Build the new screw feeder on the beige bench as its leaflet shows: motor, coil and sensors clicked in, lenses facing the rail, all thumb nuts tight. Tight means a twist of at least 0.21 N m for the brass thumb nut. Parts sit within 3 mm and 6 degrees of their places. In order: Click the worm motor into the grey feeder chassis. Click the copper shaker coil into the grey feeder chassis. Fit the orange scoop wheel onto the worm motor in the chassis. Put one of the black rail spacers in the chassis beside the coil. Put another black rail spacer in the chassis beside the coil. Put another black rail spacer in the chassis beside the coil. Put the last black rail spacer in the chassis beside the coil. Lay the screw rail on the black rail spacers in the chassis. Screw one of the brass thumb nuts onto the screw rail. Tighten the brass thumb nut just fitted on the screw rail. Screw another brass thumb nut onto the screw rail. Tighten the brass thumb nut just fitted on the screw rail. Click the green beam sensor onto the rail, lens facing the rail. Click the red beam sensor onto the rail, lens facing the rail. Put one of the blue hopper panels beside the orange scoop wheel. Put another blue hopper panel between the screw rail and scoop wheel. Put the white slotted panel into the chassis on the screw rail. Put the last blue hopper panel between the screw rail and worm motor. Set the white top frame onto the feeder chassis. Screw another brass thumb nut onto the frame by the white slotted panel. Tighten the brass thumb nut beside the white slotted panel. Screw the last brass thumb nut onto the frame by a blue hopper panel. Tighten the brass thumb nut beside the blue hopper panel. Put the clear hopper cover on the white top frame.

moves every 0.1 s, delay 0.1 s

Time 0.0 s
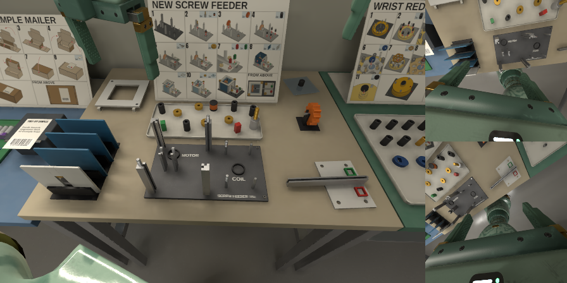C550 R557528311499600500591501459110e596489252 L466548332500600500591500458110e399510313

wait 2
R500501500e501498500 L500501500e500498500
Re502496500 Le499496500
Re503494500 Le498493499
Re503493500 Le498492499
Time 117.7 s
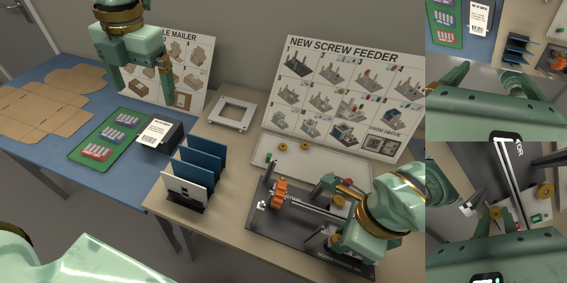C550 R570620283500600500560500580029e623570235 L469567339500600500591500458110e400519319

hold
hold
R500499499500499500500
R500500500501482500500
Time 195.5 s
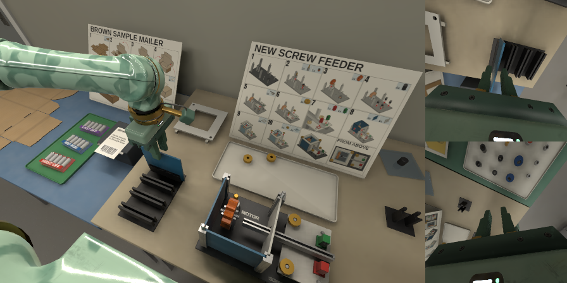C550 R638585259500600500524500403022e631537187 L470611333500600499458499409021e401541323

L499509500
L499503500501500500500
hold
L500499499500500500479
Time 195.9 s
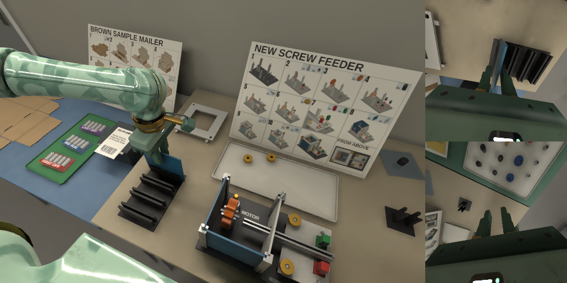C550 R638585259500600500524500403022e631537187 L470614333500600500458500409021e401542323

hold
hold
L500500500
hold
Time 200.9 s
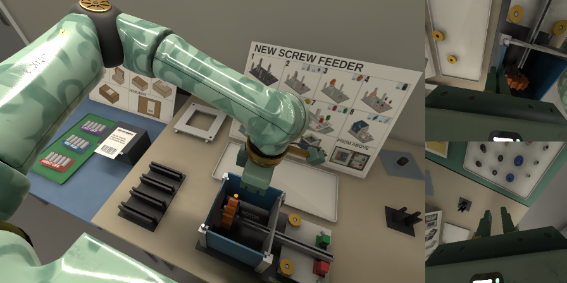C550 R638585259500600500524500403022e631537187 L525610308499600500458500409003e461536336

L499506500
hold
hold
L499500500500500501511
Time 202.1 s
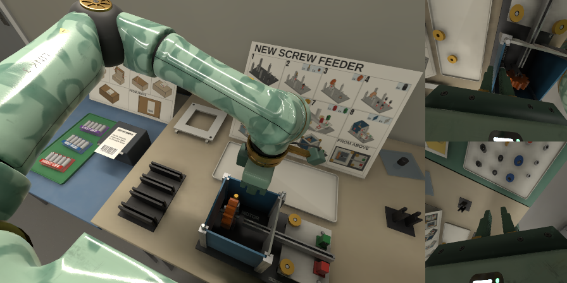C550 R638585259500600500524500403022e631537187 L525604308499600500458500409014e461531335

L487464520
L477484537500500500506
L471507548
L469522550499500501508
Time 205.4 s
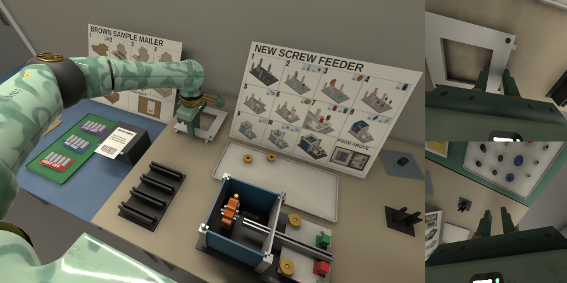C550 R638585259500600500524500403022e631537187 L489632374500600500458499409029e433555335

hold
L500489500
L500476500
L500459500
L500447499e492470502
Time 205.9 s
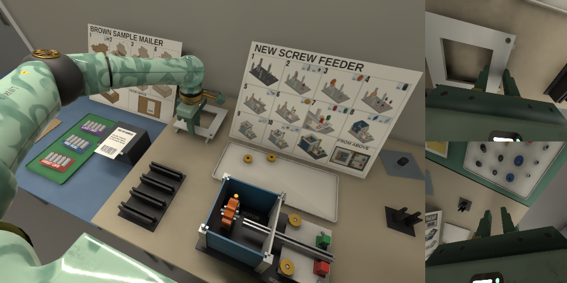C550 R638585259500600500524500403022e631537187 L489626374500600499458499409029e431550335

L500438500
L500435500
L501434497500502500500
L502435493500506500500
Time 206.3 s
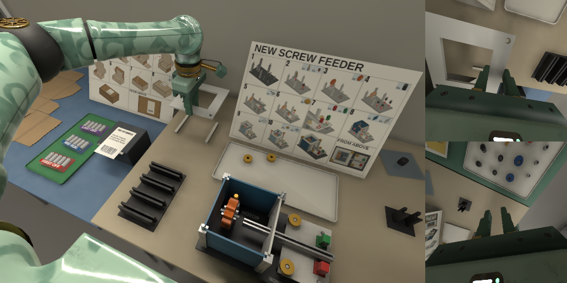C550 R638585259500600500524500403022e631537187 L489601374500600500458500409029e429537335

L505442481500514500500
L509452466499523500500
L512473451499531500500
L514493443500535500500
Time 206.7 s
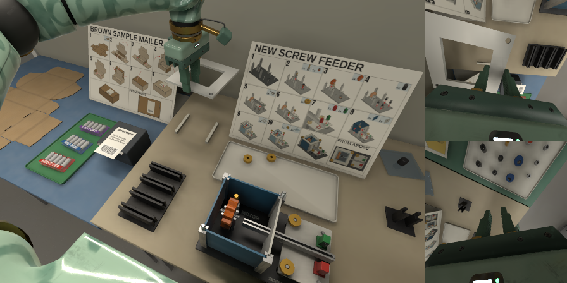C550 R638585259500600500524500403022e631537187 L492579364499600500437499422029e426528334

L514508439500538500500
L515515439499540500500
L515519438498541500500
L515519438499541499500e510511504
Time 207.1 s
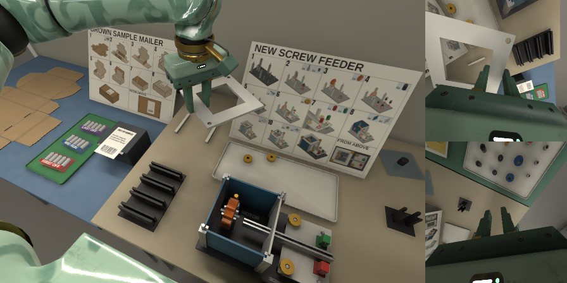C550 R638585259500600500524500403022e631537187 L497583339499600500406499467029e426531334

L515519439499539499500e518511505
L515519439499536499500e525514506
L514521442499531500500
L513521447499526499500
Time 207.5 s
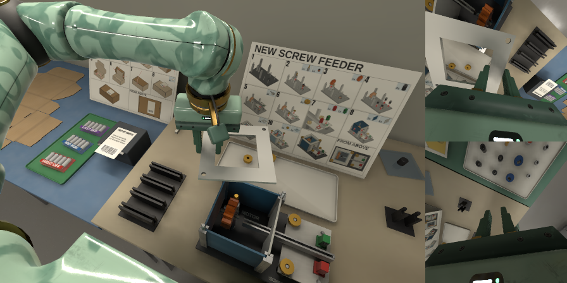C550 R638585259500600500524500403022e631537188 L501590317499600500401499515029e432535336

L509520460499518499500
L505517474499510499500
L502510487
hold
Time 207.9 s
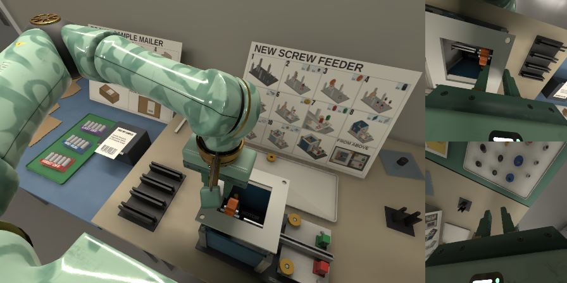C550 R638585259500600500524500403022e631537187 L505599300499600500409500541029e443542337

hold
L500499499
hold
L501498498501500499500
L501499498502500499500
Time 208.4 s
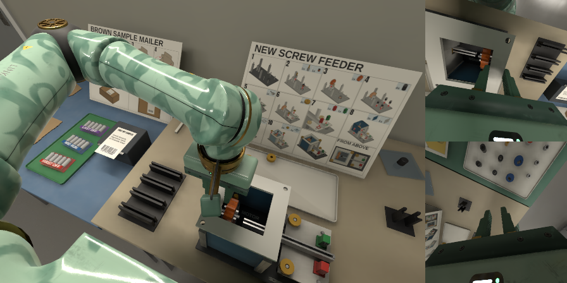C550 R638585259500600500524500403022e631537187 L505600299500600500409500541029e444542337

L500504498
L500510499
L500508500
hold
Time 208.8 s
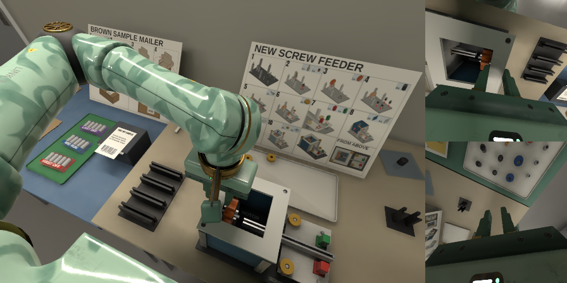C550 R638585259500600500524500403022e631537187 L505602299500600501409499542030e444544337

hold
hold
L500504499
L500508499
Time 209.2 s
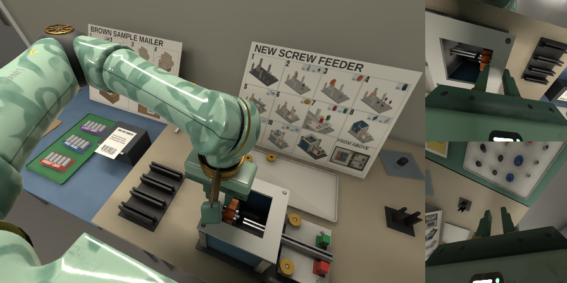C550 R638585259500600500524500403022e631537187 L505603299500600501409500542029e444545337

L500509499
L500507499
L499504499
hold
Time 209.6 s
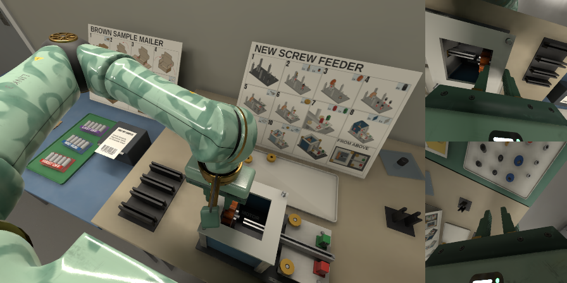C550 R638585259500600500524500403022e631537187 L505606299501600502409501542029e444548337

hold
hold
L500499500500500499500
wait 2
L500499500500500500500
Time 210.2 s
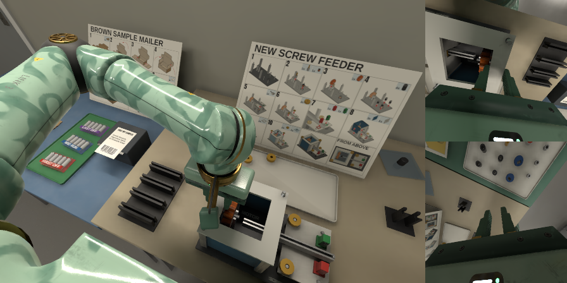C550 R638585259500600500524500403022e631537187 L505606299502600502409501541029e443548337

L500500500500500500512
hold
hold
hold
L499499499
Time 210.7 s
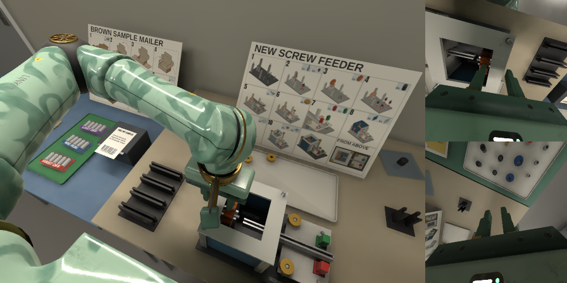C550 R638585259500600500524500403022e631537187 L505606299502600502409501541041e443548337

L500492500500500501500
L502483502
L512477512500493501500
L522477524499483500500
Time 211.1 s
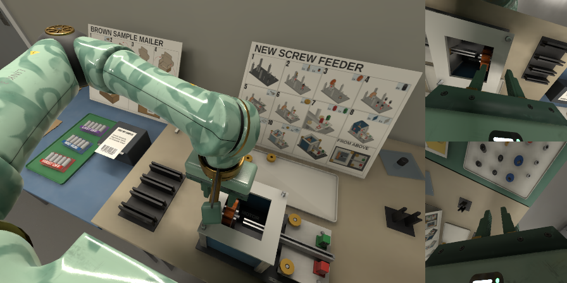C550 R638585259500600500524500403022e631537188 L507601301500600502408500538041e445542338

L532487535499472500500
L537500541500464500500
L538510542500459500500
L536515541500457499500
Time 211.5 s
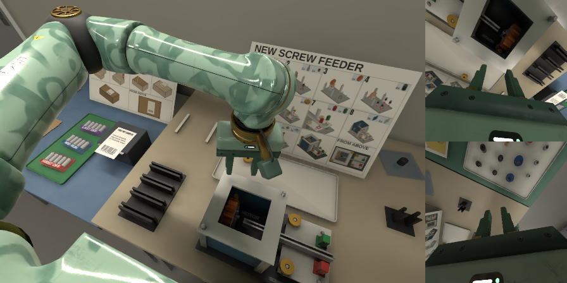C550 R638585259500600500524500403022e631537187 L522599317499600500400499492041e453538337

L535517540501456499500
L535518539501455499500
L535522539501456499500
L534528538501458499500
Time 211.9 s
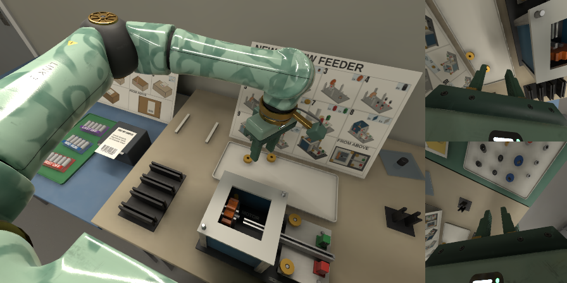C550 R638585259500600500524500403022e631537187 L537607333499600499425499434041e467541335

L530534533501464499500
L523539526501472499500
L514537516502484499500
L506531508
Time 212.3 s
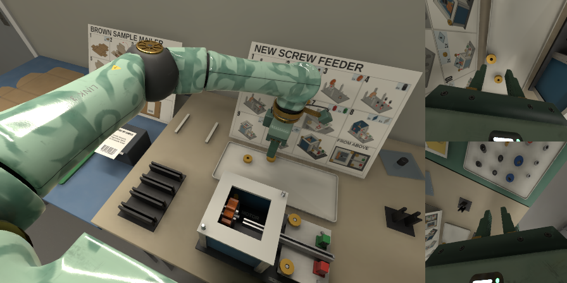C550 R638585259500600500524500403022e631537187 L548621344499600499457498410041e479550329

L501519502501499499500
hold
L500501500
hold
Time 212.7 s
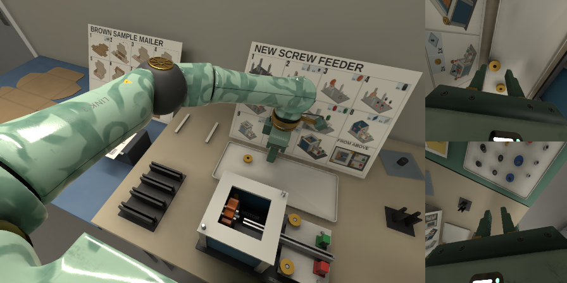C550 R638585259500600500524500403022e631537187 L549626344500600499458499409041e480553328

hold
L501502501
L502505501
L502509501
L501512500
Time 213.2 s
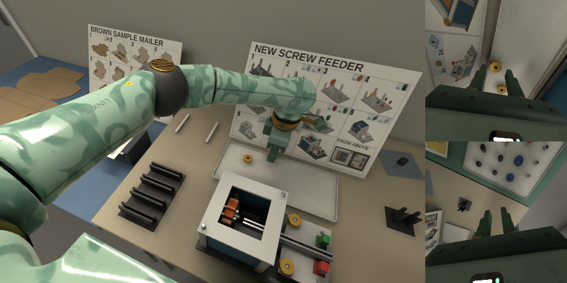C550 R638585259500600500524500403022e631537187 L549628345500600499458499409041e482555327

L500512499
L500510499
L500506500
hold
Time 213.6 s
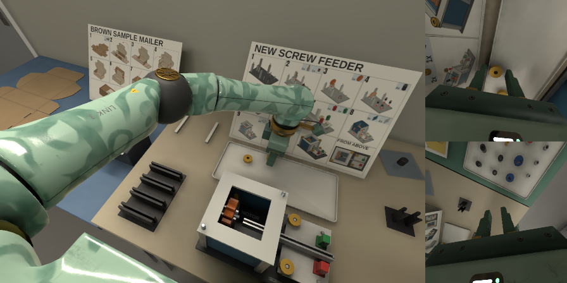C550 R638585259500600500524500403022e631537187 L550633345500600499458499409041e483558326

hold
L499499500500500500460
hold
hold
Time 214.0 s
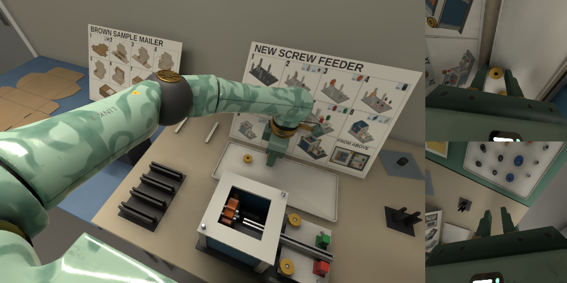C550 R638585259500600500524500403022e631537187 L549633345500600499458499409030e483558326

hold
hold
hold
hold
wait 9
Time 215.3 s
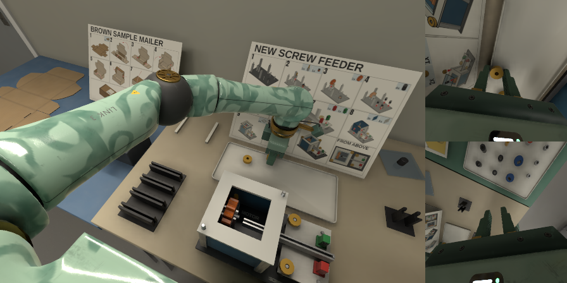C550 R638585259500600500524500403022e631537187 L549633345500600500458500409030e483558326

hold
hold
hold
hold
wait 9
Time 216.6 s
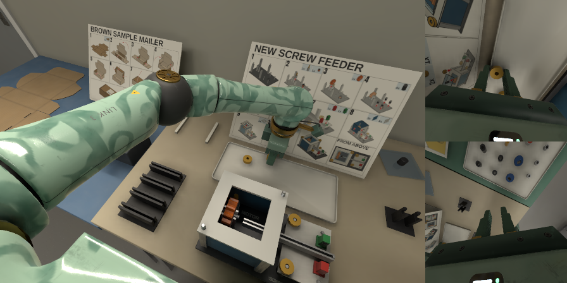C550 R638585259500600500524500403022e631537187 L549633345500600500458500409029e483558326

hold
hold
hold
hold
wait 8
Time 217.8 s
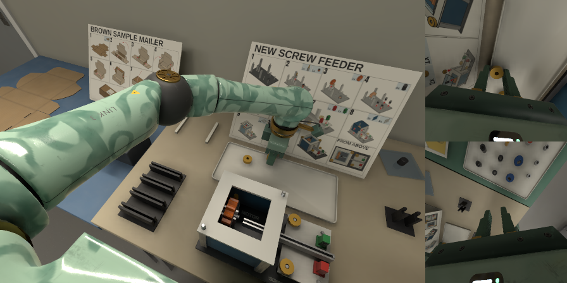C550 R638585259500600500524500403022e631537187 L549633345500600500458500409029e483558326

hold
hold
hold
hold
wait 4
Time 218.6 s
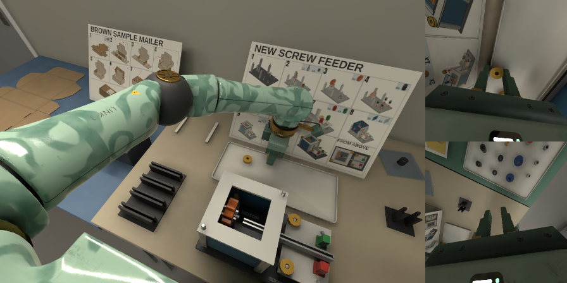C550 R638585259500600500524500403022e631537187 L549633345500600500458500409029e483558326

hold
hold
hold
hold
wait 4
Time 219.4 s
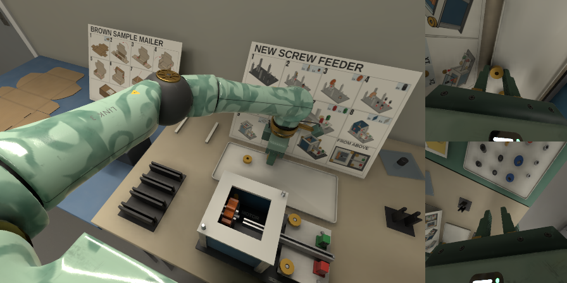C550 R638585259500600500524500403022e631537187 L549633345500600500458500409029e483558326

hold
hold
hold
hold
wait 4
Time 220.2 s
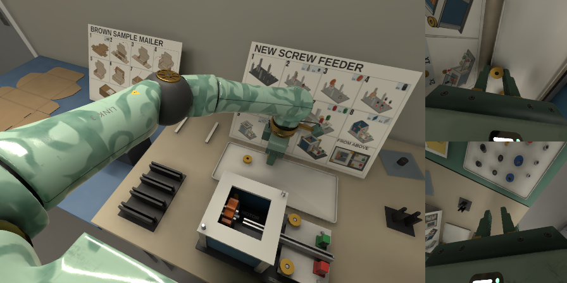C550 R638585259500600500524500403022e631537187 L549633345500600500458500409029e483558326

hold
hold
hold
hold
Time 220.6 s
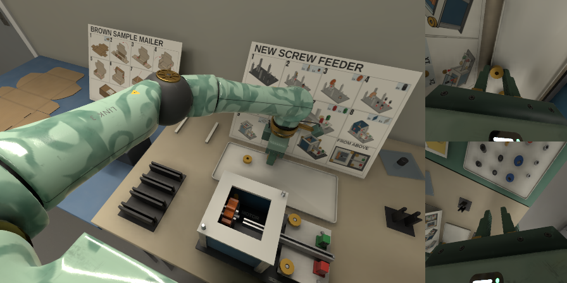C550 R638585259500600500524500403022e631537187 L549633345500600500458500409029e483558326

hold
hold
hold
hold
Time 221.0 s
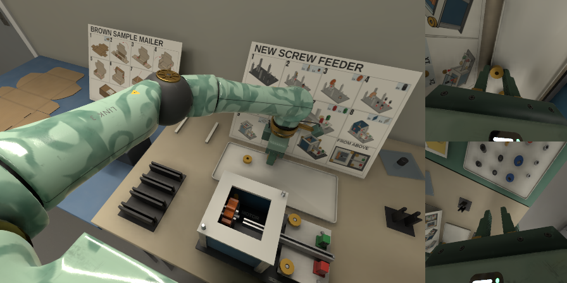C550 R638585259500600500524500403022e631537187 L549633345500600500458500409029e483558326

hold
hold
hold
hold
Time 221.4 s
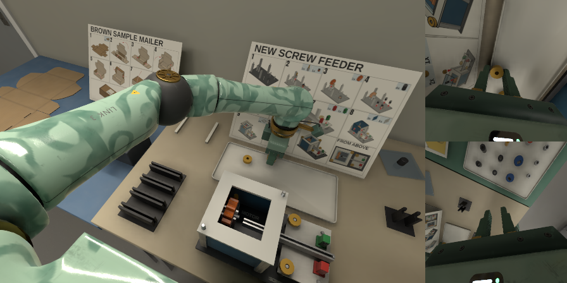C550 R638585259500600500524500403022e631537187 L549633345500600500458500409029e483558326

hold
hold
hold
hold
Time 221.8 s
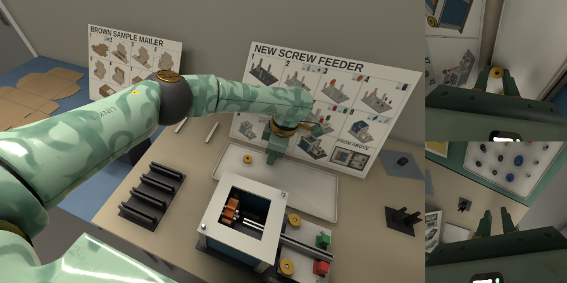C550 R638585259500600500524500403022e631537187 L549633345500600500458500409029e483558326

hold
hold
hold
hold
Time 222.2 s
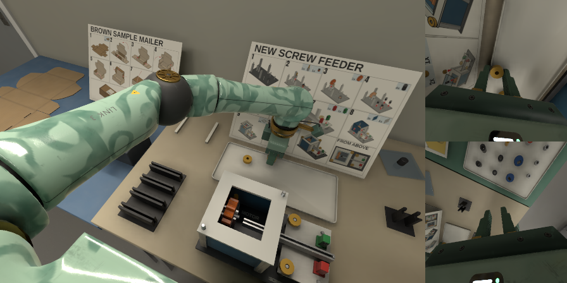C550 R638585259500600500524500403022e631537187 L549633345500600500458500409029e483558326

hold
hold
hold
hold
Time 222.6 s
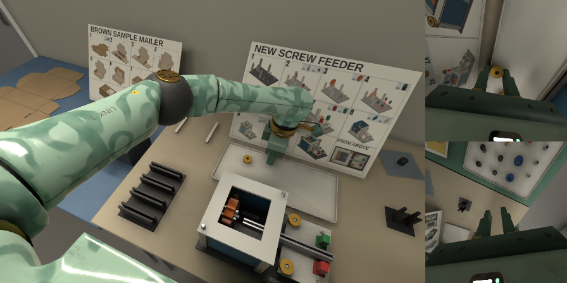C550 R638585259500600500524500403022e631537187 L549633345500600500458500409029e483558326

hold
hold
hold
hold
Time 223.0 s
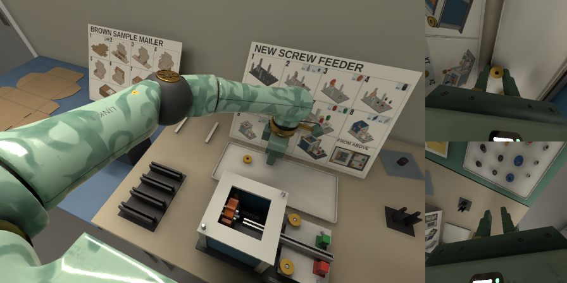C550 R638585259500600500524500403022e631537187 L549633345500600500458500409029e483558326

hold
hold
hold
hold
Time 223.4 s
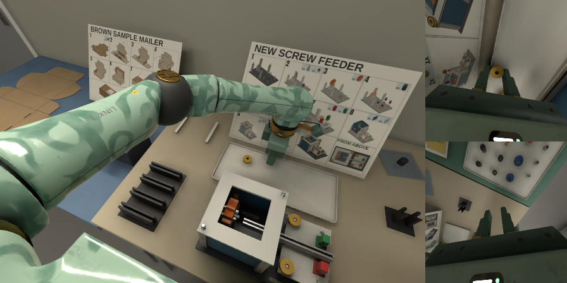C550 R638585259500600500524500403022e631537187 L549633345500600500458500409029e483558326

hold
hold
hold
hold
